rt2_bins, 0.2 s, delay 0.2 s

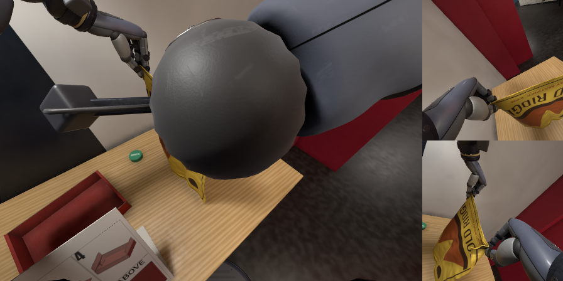R 362 17 1241, 34 2 -94, 94 5 34, 0, tips 15 33 124, 17 48 125, 6 46 63, -11 43 55, -22 42 50. L 534 172 1240, 7 -5 -100, -76 65 -8, 0, tips 13 -43 124, 22 -52 126, 2 -49 125, -13 -47 122, -28 -49 109. Base. Head 0 49. Camera 128 1 1441, 66 0 -75, 0 -100 0

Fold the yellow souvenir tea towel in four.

0 136 119 119 128 130 128 255 128 128 128 128 128 128 128 128 128 128 128 128 128 128 128 137 119 119 127 126 128 255 128 128 128 128 128 128 128 128 128 128 128 128 128 128 128 128 128 128 128 128
